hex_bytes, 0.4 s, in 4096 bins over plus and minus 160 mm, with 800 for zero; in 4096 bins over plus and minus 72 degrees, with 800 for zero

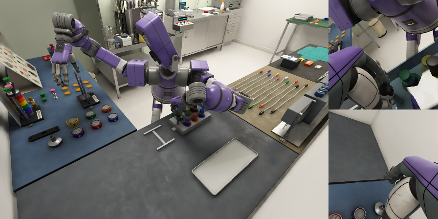R -405 365 657, 0 100 0, -6 0 -100, 96, tips 15 -12 123, 21 106 124, 4 106 125, -13 107 122. L 81 570 646, -1 100 0, 62 1 -79, 19, tips 17 -29 124, 24 -64 126, 6 -63 125, -10 -43 56. Base. Camera 672, 1 64 77, 100 -1 0

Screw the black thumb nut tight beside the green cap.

8008008008008008000008008008008008008008008008008008008008008008008007FE7EDF007F58E885181878D82180379B828800804800800800800
